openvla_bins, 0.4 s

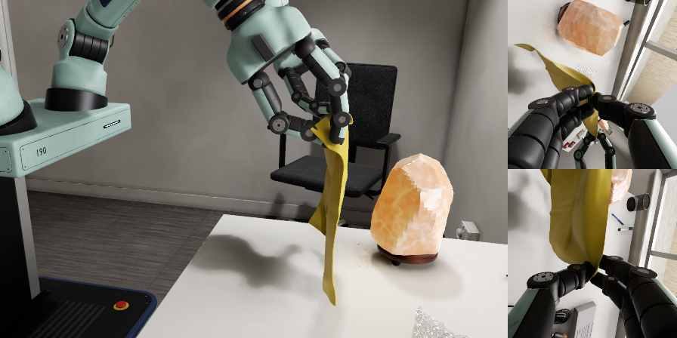R 98 -53 602, 60 77 22, 79 -53 -30, 0, tips 0 -8 177, 15 8 179, -15 7 179. L 143 -117 810, 40 79 -47, 76 -57 -30, 0, tips 0 7 178, 15 -8 179, -15 -7 179. Camera 1138, 2 -95 -30

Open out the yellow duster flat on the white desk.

142 129 125 123 127 129 0 128 128 128 128 128 128 128 128 128 143 131 126 124 124 124 0 128 128 128 128 128 128 128 128 128
